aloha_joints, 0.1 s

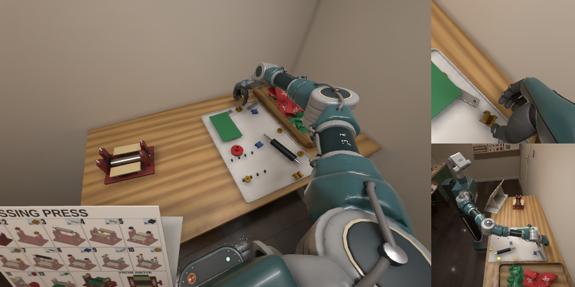R joints 79 49 -91 44 107 -44 -26, 709 -420 870, 0 0 -100, 98 22 0, 37, tips 15 21 125, 21 73 126, 4 73 125, -13 73 122, -27 76 109. Torso joints 676. Base. Head -23 52. Camera 124 -34 1390, 57 -24 -79, -39 -92 0
[1.380, 0.849, -1.583, 0.763, 1.866, -0.762, -0.448, 0.39, 0.015, 0.021, 0.125, 0.021, 0.073, 0.126, 0.004, 0.073, 0.125, -0.013, 0.073, 0.122, -0.027, 0.076, 0.109, 0.676, 0.000, 0.000, 0.000, -0.399, 0.906]

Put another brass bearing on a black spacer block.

[1.364, 0.842, -1.580, 0.753, 1.863, -0.752, -0.455, 0.28, 0.015, 0.026, 0.125, 0.021, 0.067, 0.126, 0.004, 0.068, 0.125, -0.013, 0.068, 0.122, -0.027, 0.071, 0.109, 0.676, 0.000, 0.000, 0.000, -0.399, 0.906]
